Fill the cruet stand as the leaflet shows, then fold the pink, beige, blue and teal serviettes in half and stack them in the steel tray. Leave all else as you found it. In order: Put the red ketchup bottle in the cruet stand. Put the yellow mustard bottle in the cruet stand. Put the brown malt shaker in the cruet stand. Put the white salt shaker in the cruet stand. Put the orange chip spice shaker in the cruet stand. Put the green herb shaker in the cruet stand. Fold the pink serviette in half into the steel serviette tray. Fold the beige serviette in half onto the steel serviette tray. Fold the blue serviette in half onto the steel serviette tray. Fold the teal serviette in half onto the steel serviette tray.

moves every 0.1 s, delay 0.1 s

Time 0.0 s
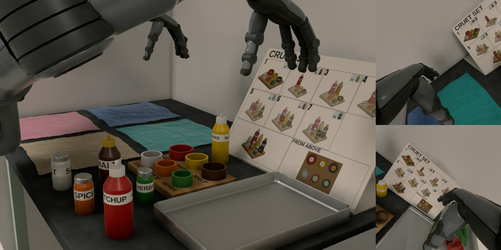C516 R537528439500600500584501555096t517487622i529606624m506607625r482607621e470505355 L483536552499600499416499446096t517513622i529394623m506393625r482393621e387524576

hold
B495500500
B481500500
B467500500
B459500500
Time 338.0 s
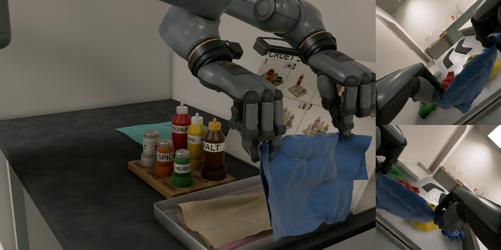C516 R525551393513597480561476424000t516541622i524553623m506545563r486543556e440478366 L564548417513597479452525584000t514460624i524451625m506455563r486457556e480485501

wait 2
R499502499 L499503500
R499504499 L499507499
R499507498 L499511498
R499509498 L499514498
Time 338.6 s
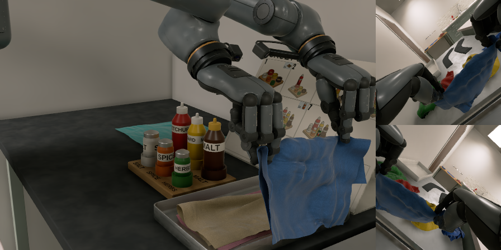C516 R525552392513597480561476424000t516541622i524553623m506545563r486543556e440479366 L563551416513597479452525584000t514460624i524451625m506455563r486457556e480487500

R499511497 L499517497
R498512498 L499518497
R497512499 L497518499501500500500
R496510501501500501500 L496515502
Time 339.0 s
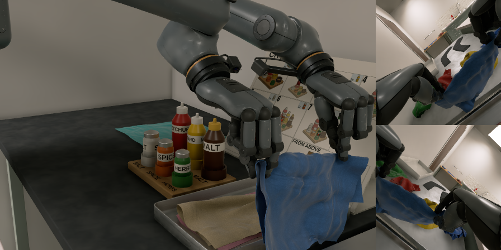C516 R524557391513597480561476424000t516541622i524553623m506545563r486543556e440481366 L563558415513597480452524584000t514460624i524451625m506455563r486457556e479492498

R494506506502500502500 L493511507502500501500e502497504
R491503511504500502500 L491506511504500503500
R490501514505500502500 L489501514505500503500
R489501513505500503500 L488501515505500503500
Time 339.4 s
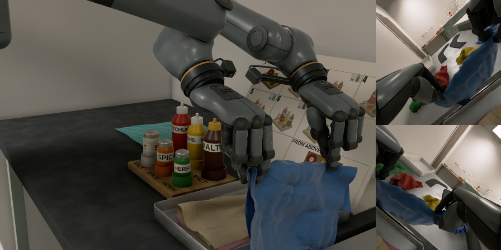C516 R521559395510598485561482423000t516541622i524554623m506545563r486543556e440482365 L559562420510598485452518586000t514460624i524451625m506455563r486457556e479488501

R489501513504500503500 L488502515504500503500
R490501512504500503500 L489502514504500503500
R493501510504500503500 L492501511503500503500
R494500507503500502500 L493501508503500502500
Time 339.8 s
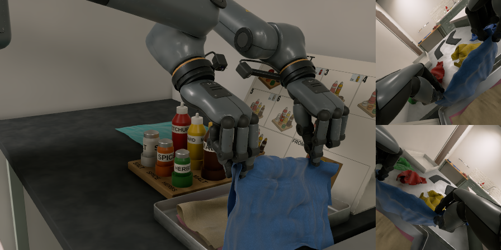C516 R516560401506599491562490422000t516541622i524554623m506545563r486543556e440482364 L554563426506599491451511586000t514460624i524451625m506455563r486457556e480484507

R496500505502500501500 L495500505502500501500
R497500503 L497499503501500501500
hold
L500500501
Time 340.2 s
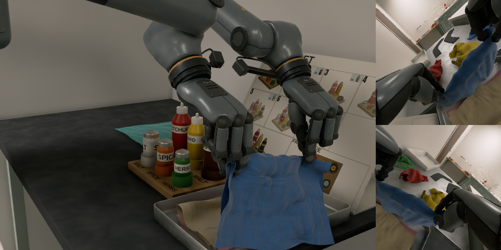C516 R515560402505600493562491422000t516541622i524554623m506545563r486543556e440482364 L553563428505600492451509587000t514460624i524451625m506455563r486457556e479483508

hold
L500500500
hold
hold
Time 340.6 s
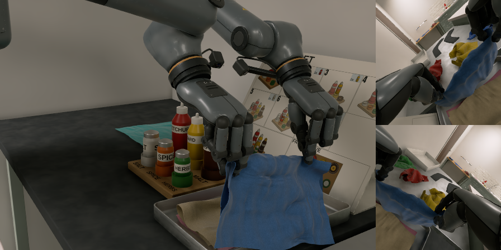C516 R515560402505600493562491422000t516541622i524554623m506545563r486543556e440482364 L553563428505600492451509587000t514460624i524451625m506455563r486457556e479483508

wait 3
R499503501 L499503501
R498506502 L498506502501500500500
R498510504501500501500 L497510504
R498512504 L498512503
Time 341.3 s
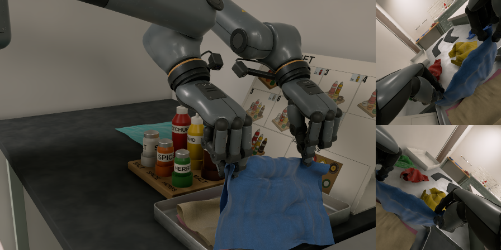C516 R515562403505600493562491422000t516541622i524554623m506545563r486543556e440484365 L553565428505600493451508587000t514460624i524451625m506455563r486457556e479484509

R500510500500500500500 L500512500
R502507496498500499500 L503508495499500499500
R505504491497500498500 L506504491497500498500
R506502489497500497500 L508501488496500498500
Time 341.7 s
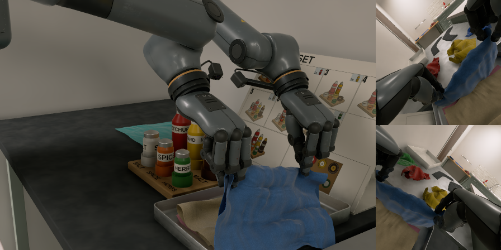C516 R516566402506599491562490423000t516541622i524554623m506545563r486543556e440485366 L554569427506599491451511586000t514460624i524451625m506455563r486457556e479488507

R507501488496500497500 L508501487496500498500
R507500488496500498500 L509501487497500497500
R507501489497500498500 L508502488497500497500
R506502490497500498500 L507503488497500498500
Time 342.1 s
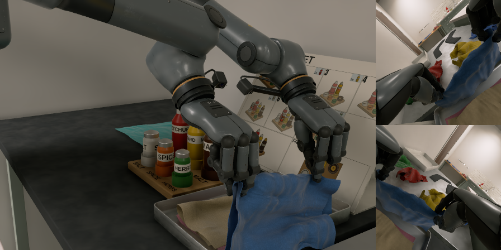C516 R519566397509599486562484423000t516541622i524554623m506545563r486543556e440485366 L557569422509599487452516586000t514460624i524451625m506455563r486457556e479493501

R504505494 L505507492498500498500
R502506498499500499500 L503511496499499499500
R500506500 L502509499
R500504501 L500506500
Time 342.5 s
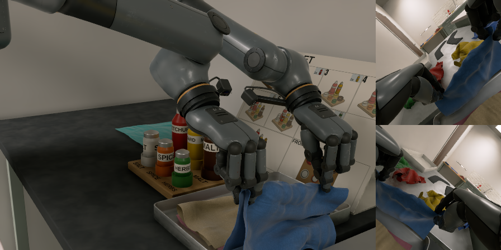C516 R520568395510598484562481424000t516541622i524554623m506545563r486543556e440486367 L559573418511598484451519585000t514460624i524451625m506455563r486457556e477498497

hold
L500501500
L500500500
hold
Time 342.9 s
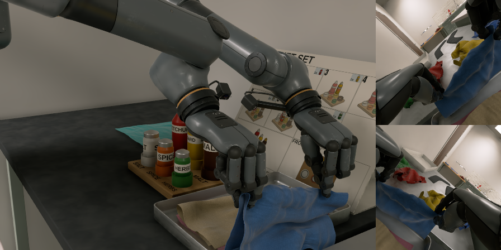C516 R520569395511598484562481424000t516541622i524554623m506545563r486543556e441487367 L559574418511598484451519585000t514460624i524451625m506455563r486457556e477499496

hold
R499500503501500501500 L498499503501500501500
R497500506 L497499506502500501500
R495501510502500501500 L495500509503501502500e502490507
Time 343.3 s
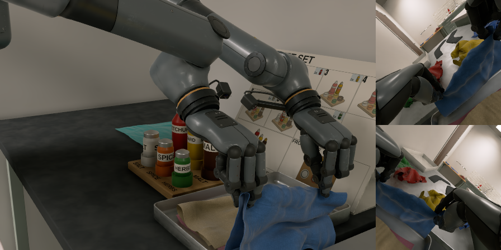C516 R520569396510598485562482423000t516541622i524554623m506545563r486543556e441487367 L559574420510598485451518585000t514460624i524451625m506455563r486457556e478497498

R493501512504500502500 L493501512503500503500
R493503513504500503500 L492501514503500503500
R493505514504500503500 L493502514504500502500
R494506514504500502500 L493504514504500502500
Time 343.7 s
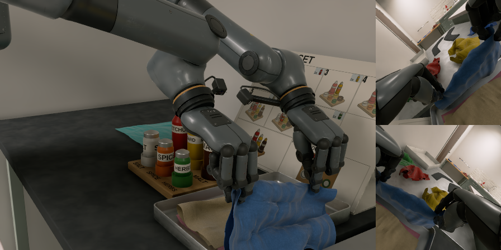C516 R516571403506599491562489423000t516541622i524554623m506545563r486543556e441488368 L555575426506599491451511586000t514460624i524451625m506455563r486457556e479493502

R494507513503500502500 L493506514503500502500
R494509513503500502500 L493506514503500502500
R494509513504500502500 L493506512503500503500
R494509512504500502500 L495506511504500503500
